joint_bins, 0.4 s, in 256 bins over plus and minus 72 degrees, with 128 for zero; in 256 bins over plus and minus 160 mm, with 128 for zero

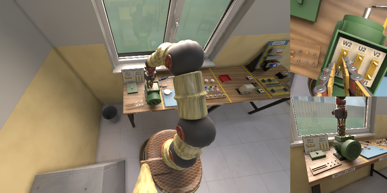R joints -8 17 27 92 0 45 166, 600 80 207, 0 0 -100, 38 -93 0, 14. Torso joints 254. Camera 47 185 950, 51 -6 -86, -11 -99 0

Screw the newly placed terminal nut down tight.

128 127 128 128 128 128 42 28 128
